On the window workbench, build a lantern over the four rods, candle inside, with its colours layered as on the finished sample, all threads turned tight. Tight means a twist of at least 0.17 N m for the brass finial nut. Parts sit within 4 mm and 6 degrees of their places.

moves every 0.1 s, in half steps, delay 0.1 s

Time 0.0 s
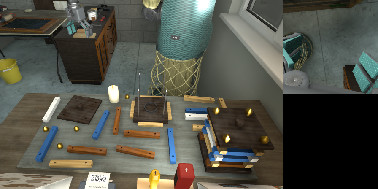C542 R414602495501600500409501540112e513480518

hold
R500494500
R500480500e500482500
R502462501e500464500
R502452501e502454501
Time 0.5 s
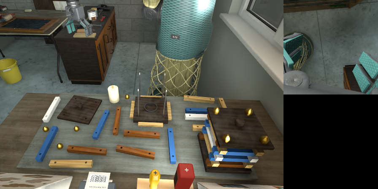C542 R414599495501600500409501540112e514479518

R502452501e501456503
R500456500e500458500
R500468500e495460497
hold
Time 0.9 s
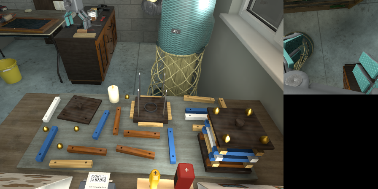C542 R414590495501600500409501540112e514469518

hold
hold
hold
hold
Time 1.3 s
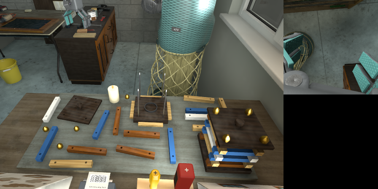C542 R414588495501600500409501540112e513466518

B500500501
B504500510
B511500526
R503500492 B518501543
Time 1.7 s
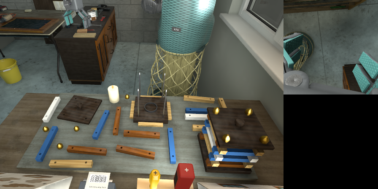C542 R415588491501600499408501539112e513466516

B523501555
R503500492 B526501561
B527501562
R502498501 B524501557
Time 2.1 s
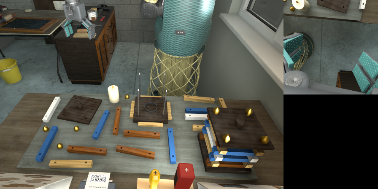C542 R429588455501600500403501523112e520466498

B520501546
B513501531
R499496506
R496498510
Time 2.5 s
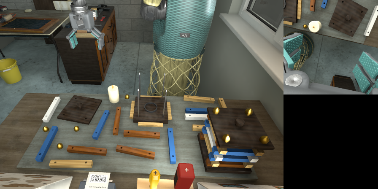C542 R442588430501600501401501511112e529467483

hold
hold
R502500497
hold
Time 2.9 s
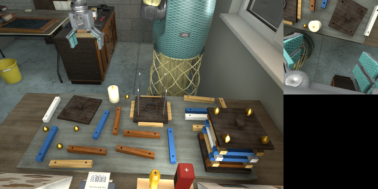C542 R442588431501600500401501511112e529466483

hold
hold
hold
hold
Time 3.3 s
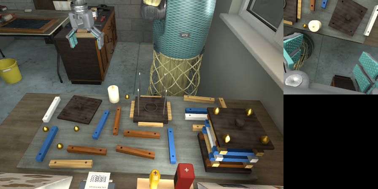C542 R441588432501600500401501511112e529466483

hold
R503502499
R508506495501496498500
R515512491505492496500e483498501
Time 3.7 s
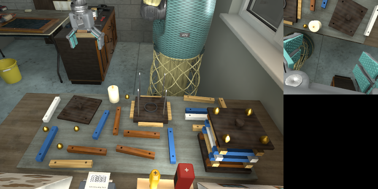C542 R442588432501600500401501511112e529466483

R522516488506490494500e475496503
R528522482507486493500e469496500
R535524477509482489500e462498500
R545526474510478488500e456498503
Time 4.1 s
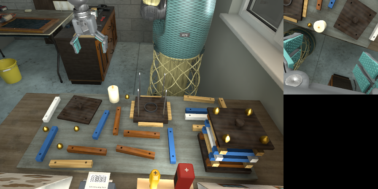C542 R446592429505600505400505503112e525466483

R550528473510474488500e450498504
R555526469509472489500e445496505
R562522466509470489500e437498506
R568516460507466488500e433500505
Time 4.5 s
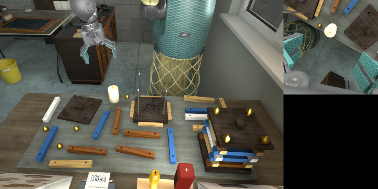C542 R458598422512598515403514482112e514466483

R570510456506464487500e430502506
R570506456505462489500e426506505
R572502453504458490500e422512503
R571498450501456491500e423516499
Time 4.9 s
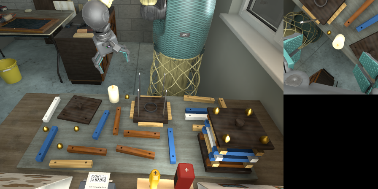C542 R473600413513596524413523457112e500466484

R570492449498456492500e422520496
R566486447495458492500e422522496
R563484445493456493500e424528490
R557486444492456495500e428536483
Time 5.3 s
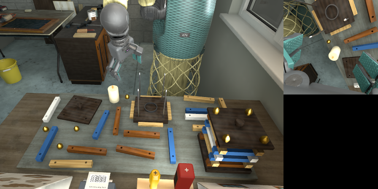C542 R488598402509596526433526430112e485470483

R551488442492456495500e429542477
R543488442490458496500e433546475
R536484442488462497500e438546475
R531478444487466499500e442546480
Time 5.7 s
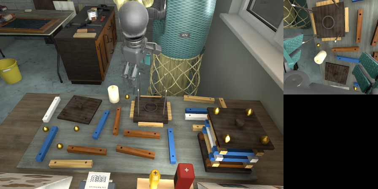C542 R498595389504597522460522411112e470479478

R522474446485470498500e447544483
R515472450485474498500e449540487
R510470454484478499500e454536490
R505470458486482500500e460534492
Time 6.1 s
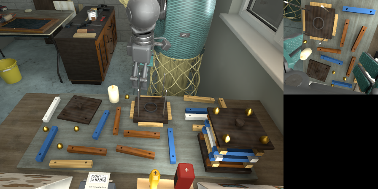C542 R503589377501599512481512402112e459488474

R503472464488486500500e467530493
R500474469488490500500e472524496
R499480476491492499500e478520498
R497484482493494500500e482516498
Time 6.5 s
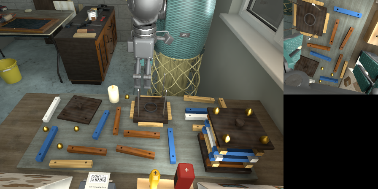C542 R503583370500600503491503400112e452494472

R497490489e488510500
R500494496
R503498499498500499500
hold
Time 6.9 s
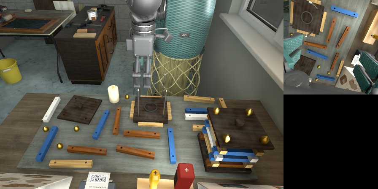C542 R502581367500600501493501400112e449497471

hold
hold
R495510490500502500460
R488524478500504500460
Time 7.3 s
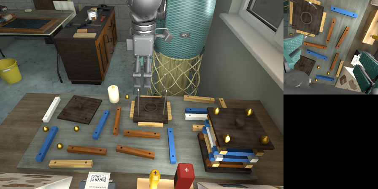C542 R502581367500600500493500400112e449497472

R482554468500504500460
R480580464500504500460
R480594461499506502468e501544458
R480594464499506502500e502548456
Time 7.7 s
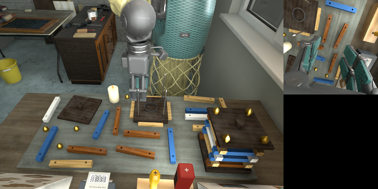C542 R498594360500600500490500401042e450502466

R480594464500506500500e503548457
R481596467500506500500e503550457
R482598468497506501500e504550460
R483598470497506501500e506552461
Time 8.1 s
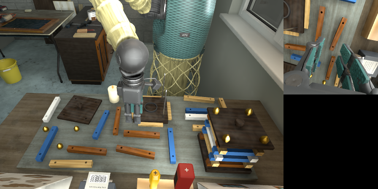C542 R494615352500600501485501401038e451513456

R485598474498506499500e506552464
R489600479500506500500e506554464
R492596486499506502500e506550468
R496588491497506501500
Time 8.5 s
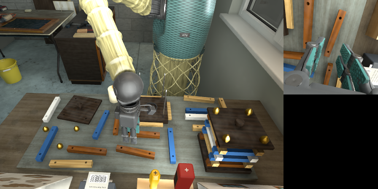C542 R491637347500600501481501402038e452524448

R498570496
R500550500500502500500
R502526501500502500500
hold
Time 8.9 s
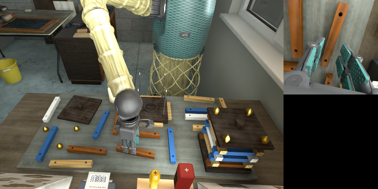C542 R490651346500600501478501402038e454532443

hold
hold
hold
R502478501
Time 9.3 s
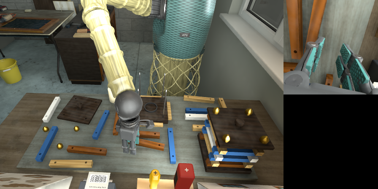C542 R491651346500600500478500403038e454533443

R505456503
R523454517
R542472531500502500500e503470514
R549504535e507484504
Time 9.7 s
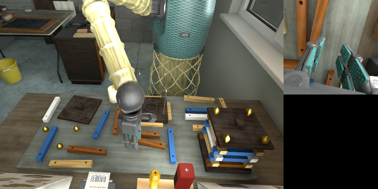C542 R494644349500600500478500403038e454528445

R545532533500502500495
R532540525
R519532514
R509518508
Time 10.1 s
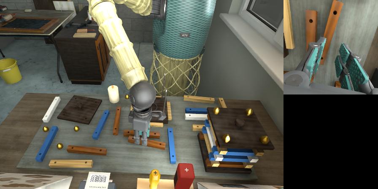C542 R502650355500600500476500403033e456526444

R503506502
hold
hold
R501478503
R501460503500500500505
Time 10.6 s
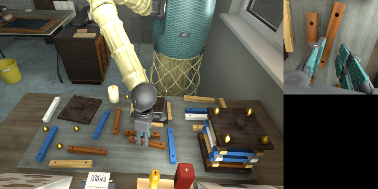C542 R503651355500600500476500403033e457527444

R502472508
R503502514
R501526510
R498532503e495520492
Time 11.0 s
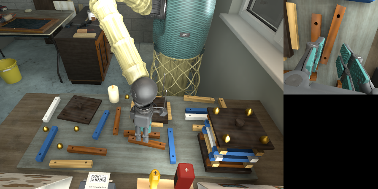C542 R503647357500600499476499403038e456523446

R499520502
hold
hold
hold
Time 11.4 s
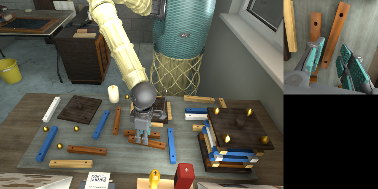C542 R503651357500600500476500403038e456526445

R525498494500502500496
R548498488
R557512484
R552528488
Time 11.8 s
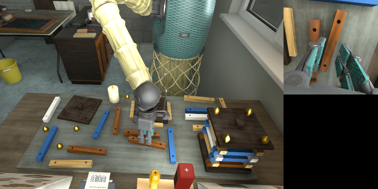C542 R507651356500600500475500403034e459526443

R532538494
R509536496
R500522500
hold
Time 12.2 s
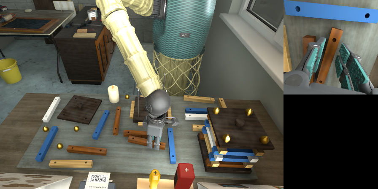C542 R514658354500600500475500403034e466530438

hold
R501498503500500500466
hold
R500500500
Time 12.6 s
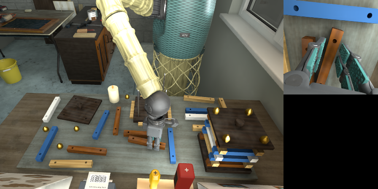C542 R514659355500600500475500403034e466530438

hold
hold
hold
R498498492
R498496485e495512497
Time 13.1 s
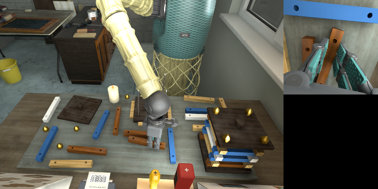C542 R514659355500600500475500403022e466530438

R496498483e496514495
R495502485500500500513
hold
hold
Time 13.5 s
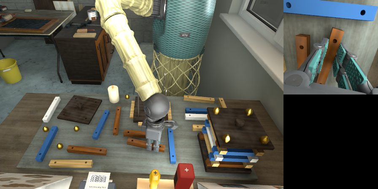C542 R513658352500600500475500403022e465532437

hold
R500496500500500500503
R500476500
R496454500
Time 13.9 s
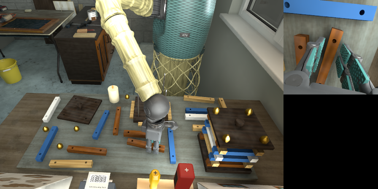C542 R513659351500600500475500403037e465533437

R474456507
R451474514
R444494514
R454500509e465502518
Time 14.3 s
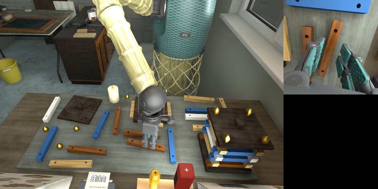C542 R510651352500600500475500403038e461528441

R477502507
hold
hold
hold
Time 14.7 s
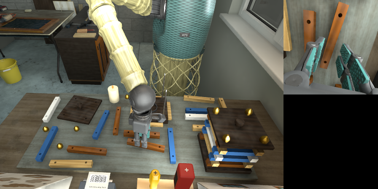C542 R502651354500600500476500403038e456528443

R499518502
R501536503
R501540503
R502532501
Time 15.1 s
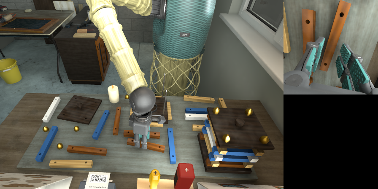C542 R502655354500600500475500403038e457530442

R502518501
R500504500
hold
R500498500500500500462
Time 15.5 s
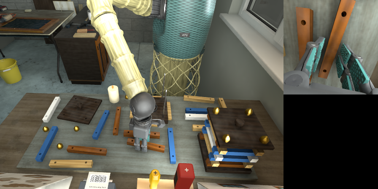C542 R502659354500600500475500403038e458532441

hold
hold
hold
hold
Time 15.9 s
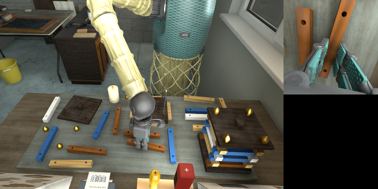C542 R502659354500600500475500403021e458532441

hold
R501472503
R502440508
R504416519500496500500e483452534
R508408536500492500500e477446544
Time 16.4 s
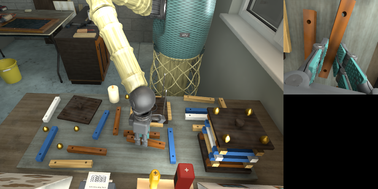C542 R502651355500600500476500403021e457528443

R508406548500492500500e475440551
R510408556500492500500
R511412561503490499500
R513414565503490499500
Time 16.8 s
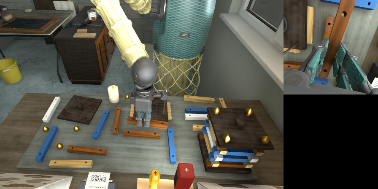C542 R504631366500600499482499402021e452515454

R515416566503490499500e476450561
R514418568502490501500e475456562
R513420570502490501500
R512424571503492499500
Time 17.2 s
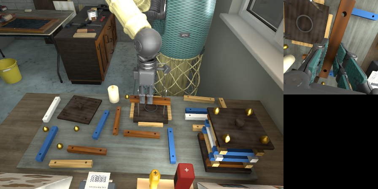C542 R506614380500600499490499401021e447503467

R514438572503492499500
R513460570
R509498546
R504528519e492510495
